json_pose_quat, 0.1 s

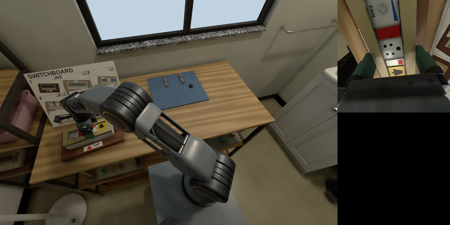R 432 441 94, -2 13 -99, 99 12 -1, 89. Base. Camera 9 148 713, 55 -15 -82, -26 -97 0
{"arm": {"position": [0.432, 0.441, 0.094], "rotation": [0.053, -0.661, -0.747, -0.042], "gripper": 0.089}, "base": [0.000, 0.000, 0.000]}

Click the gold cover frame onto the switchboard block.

{"arm": {"position": [0.432, 0.441, 0.088], "gripper": 0.081}}
